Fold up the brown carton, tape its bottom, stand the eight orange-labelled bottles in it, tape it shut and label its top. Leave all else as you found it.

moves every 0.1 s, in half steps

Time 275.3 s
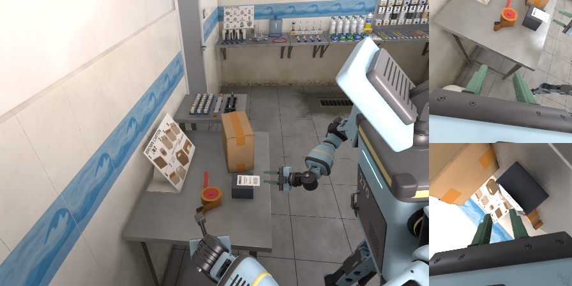C533 R549729515414522547497589454034e642679540 L486683394493571570599500511050e550647306

R514514479564498497500
R513520482562500496500
R507536487553502496500e484546463
R499546494539502497500
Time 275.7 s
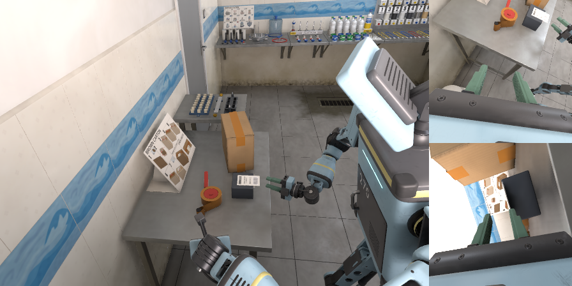C533 R551735512415502552499600494034e641689533 L486683394492571570599500511050e550647306

R496534497521502497500
hold
hold
R500500500500500500500
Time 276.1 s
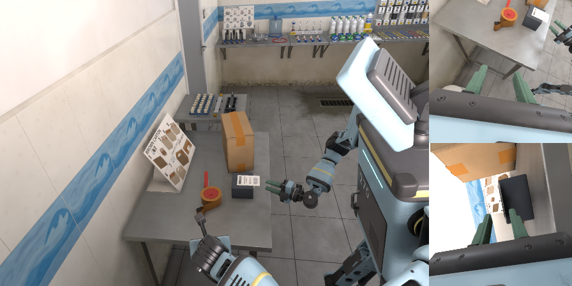C533 R551738512415500553500600500034e639693530 L486683394493571570599500510050e550647306

hold
R498500501
R488500511
R475500521
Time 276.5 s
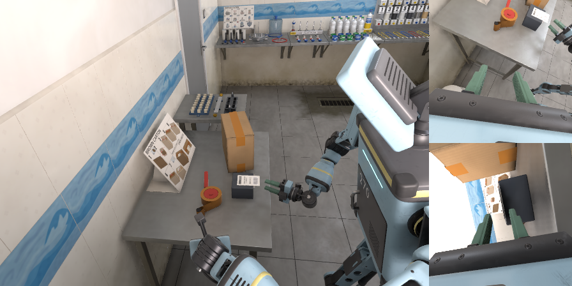C533 R549738513415500553500600500034e639693530 L486683394493571570599500510050e550647306

R469500522
R468502520
R468500520
R470500521
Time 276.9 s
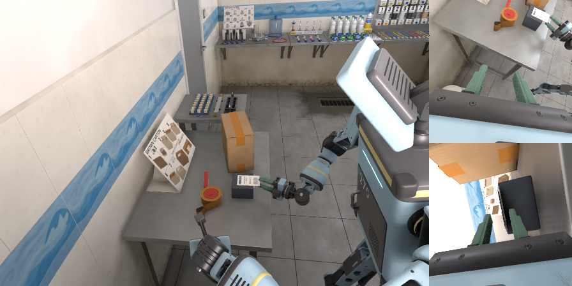C533 R542738518415500553500600501034e636693530 L486683394493571570599500511050e550647306

R482500512
hold
hold
R502500499498500501466
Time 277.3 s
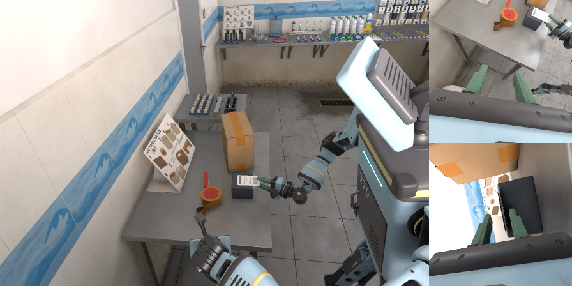C533 R541738519415500553500600500034e635693530 L486683394493571570599500511050e550647306

hold
hold
hold
hold
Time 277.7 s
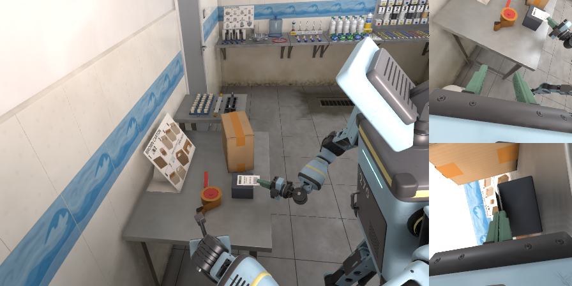C533 R541738519415500553500600499000e635693530 L486683394493571570599500510050e550647306

hold
hold
hold
R508478498
R517454498502500499500
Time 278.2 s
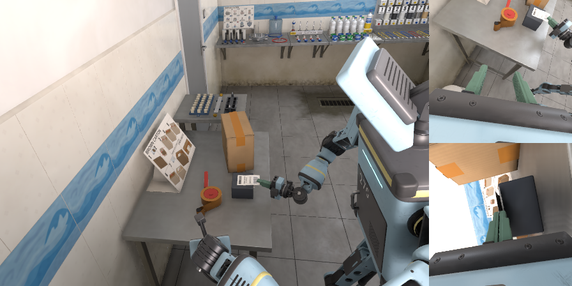C533 R541736519415500553500600499000e636692531 L486683394493571570599500511050e550647306

R520442498
R513442499
R509442500e503468526
R506442499e502468524
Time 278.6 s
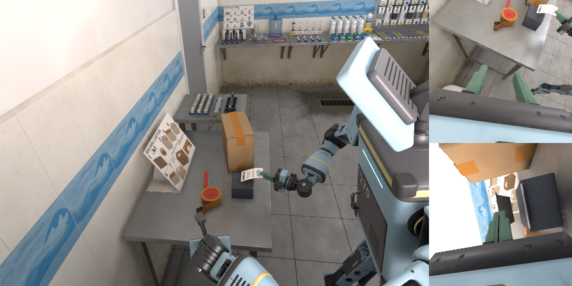C533 R545724518415500553500600500000e638685537 L486683394493571570599500510050e550647306

R506442499e503468521
R506444499
R504466500
hold
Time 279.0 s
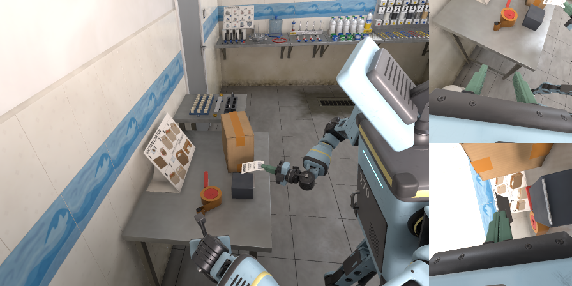C533 R546713518415500553500600500000e639679540 L486683394493571570599500510050e550647306

hold
hold
hold
hold
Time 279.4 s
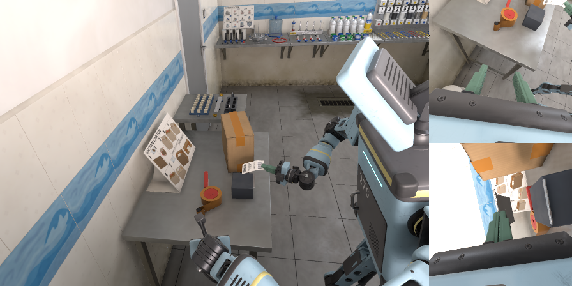C533 R546713518415500553500600500000e639679540 L486683394493571570599500510050e550647306

hold
R499498503
hold
hold
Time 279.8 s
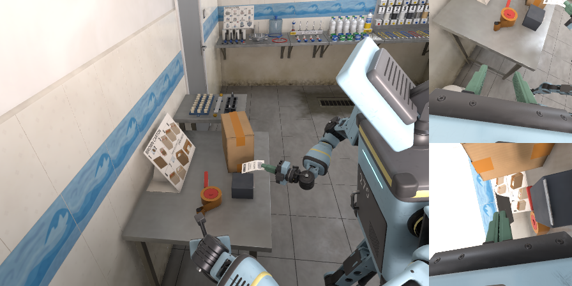C533 R546713518415500553500600500000e639679541 L486683394493571570599500510050e550647306

hold
R491460500
R480418502
R474398503
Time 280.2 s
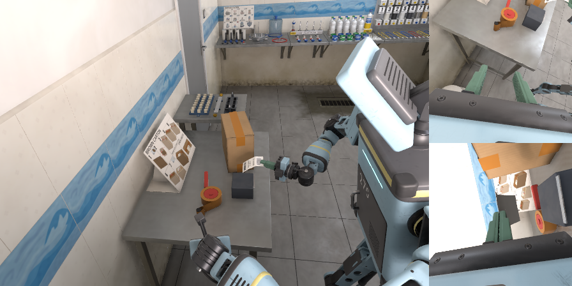C533 R544704519415500553500600500000e638675543 L486683394493571570599500511050e550647306

R472402504
R464404506
R456408508
R446412509e467480507
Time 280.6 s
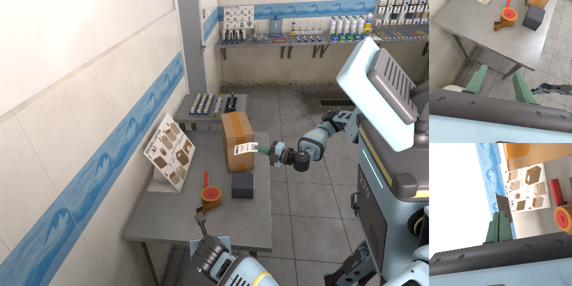C533 R536684520415500553500600500000e635669546 L486683394493571570599500511050e550647306

R445422507e462488502
R464452506
hold
R500498500
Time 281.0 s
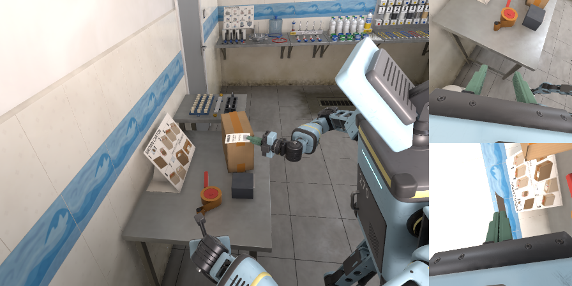C533 R528673521415500553500600500000e630667546 L486683394493571570599500511050e550648306

hold
hold
B501498500
B501496499
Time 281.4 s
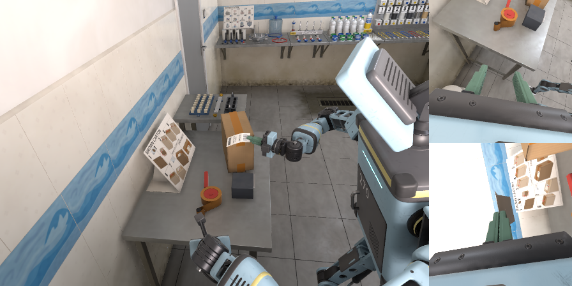C533 R528673521415500553500600500000e630667546 L486683394493571570599500511050e550648306

B502494499
B502491498
B503488498
B503485497
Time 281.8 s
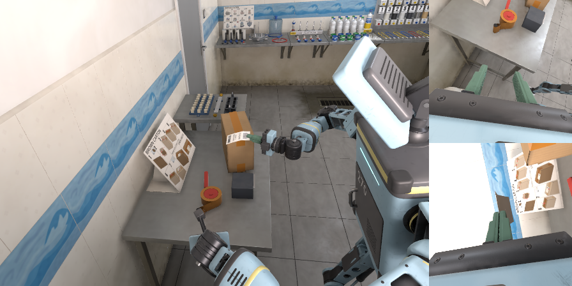C533 R528673525415500553500600500000e630667550 L485683399493571570599500510050e549648311

B504483497
B505481496
B505479496
B506476495
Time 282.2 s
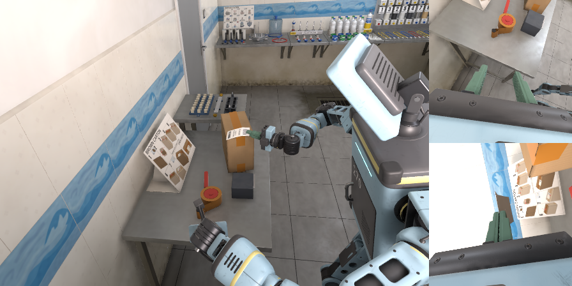C533 R529673535416500554500600500000e631667558 L484683409494571570600500509050e547648320

B506474495
B507472495
B507471494
B508469494
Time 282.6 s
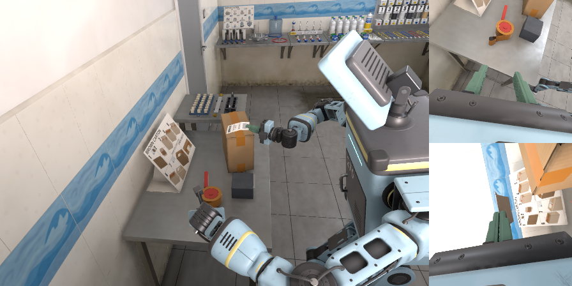C533 R530673549417500555500600500000e632667571 L483683423495571570600500507050e544648333

B508467493
B508465493
B508464493
B509463493
